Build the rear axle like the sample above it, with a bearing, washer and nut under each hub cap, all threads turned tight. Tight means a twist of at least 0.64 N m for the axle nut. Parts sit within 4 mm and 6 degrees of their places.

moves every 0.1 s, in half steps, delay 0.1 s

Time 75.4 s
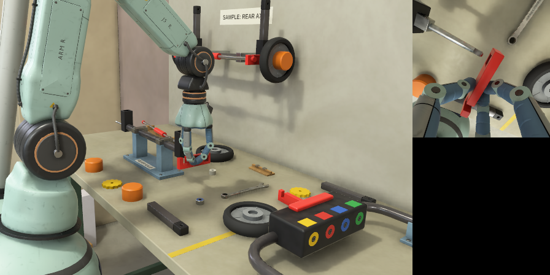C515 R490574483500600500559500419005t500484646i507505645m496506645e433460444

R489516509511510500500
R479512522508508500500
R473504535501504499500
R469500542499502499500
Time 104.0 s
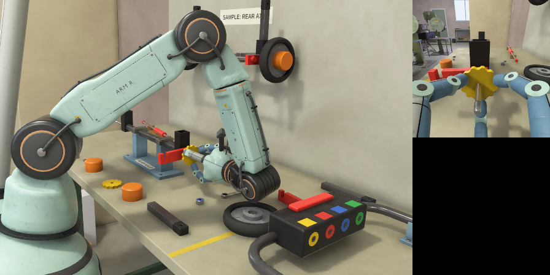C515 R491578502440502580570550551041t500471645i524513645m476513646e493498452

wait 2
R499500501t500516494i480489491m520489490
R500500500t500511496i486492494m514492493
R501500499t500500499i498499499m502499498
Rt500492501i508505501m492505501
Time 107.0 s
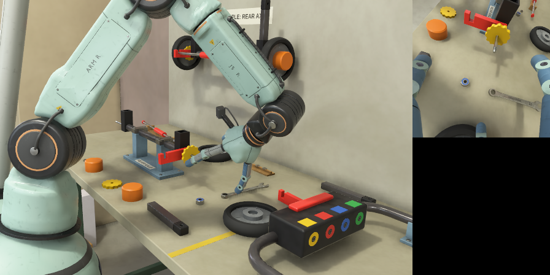C515 R508573471456569558585510552142t500418647i571541647m428541647e470474442

R531510461475480460500
R531516464473478461500
R534518466473478464500
R533520465472478466500
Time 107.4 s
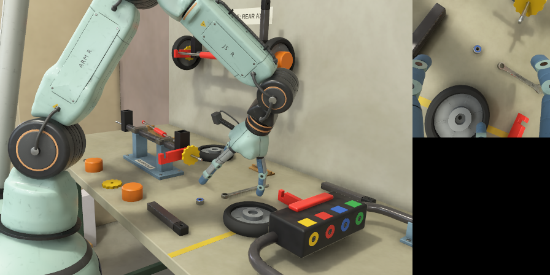C515 R515576463470587539578498563142t500418647i571541647m429541647e464471444

R530524468471476467500
R530526468468474467500
R532526469468476470500
R529526472471478473500
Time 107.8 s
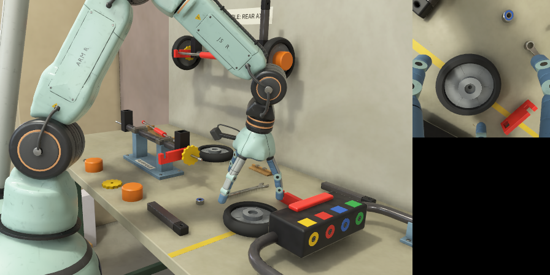C515 R522582455488598515564496577142t500418647i571541647m429541647e460469446

R519528482480484481500
R510530490487492491500
R504520496493496496500
hold
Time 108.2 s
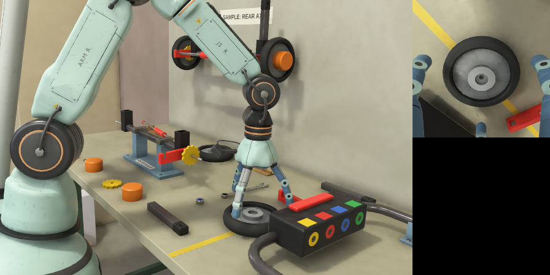C515 R527588451500600500555500583142t500418647i571541647m429541647e461469447

hold
hold
hold
R499516501
R499532501
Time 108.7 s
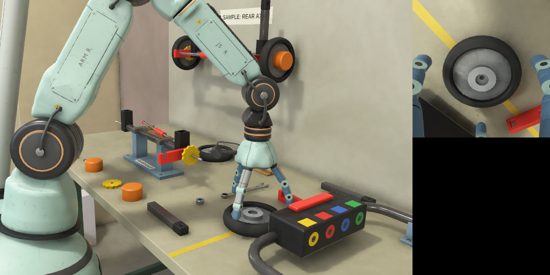C515 R527588451500600500555500583142t500418647i571541647m429541647e461469447

R499538501
R501536501
R501530501
R500522500
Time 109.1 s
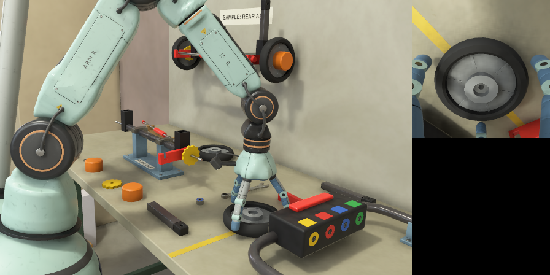C515 R526596452500600500555500583142t500418647i571541647m429541647e465472448

hold
hold
R500500500t500505500i496497500m505497500
hold
